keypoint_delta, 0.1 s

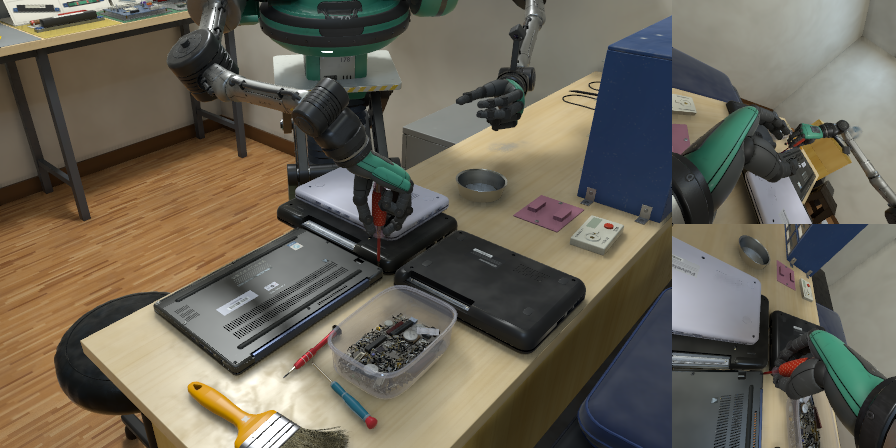R 57 484 802, -5 99 -10, 95 8 31, 9, tips 15 33 124, 24 58 125, 6 56 125, -10 43 56, -22 42 51. L 239 377 1041, -89 2 -46, -46 3 89, 42, tips 15 -18 124, 23 -75 126, 6 -75 125, -10 -40 66, -21 -39 60. Base. Camera 584, -1 51 86, 100 2 0

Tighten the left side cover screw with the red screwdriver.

R499501500507501503491500497t502520493i498490496m500492496r500500500l500500500 L500500500498500504502500496t500500500i500500500m500500500r500500500l500500500
